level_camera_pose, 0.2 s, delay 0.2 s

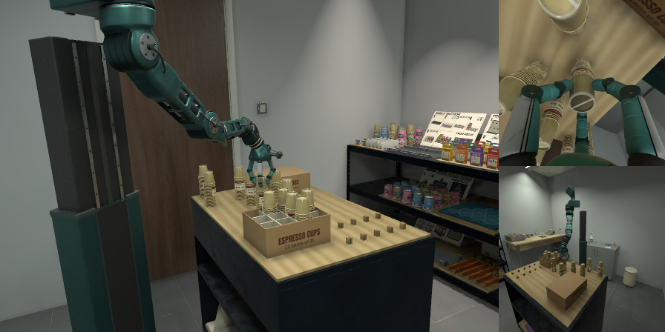R 29 382 1403, -1 100 0, -91 -1 -41, 37, tips 0 -27 153, 23 14 152, -24 14 152. Base. Camera 534, -1 22 98, 100 5 0
R507595601499600500409499459037t500500500i500500500m500500500 B500500500

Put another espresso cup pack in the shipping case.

R510589598499600500408499460023t500510496i490494496m513493495
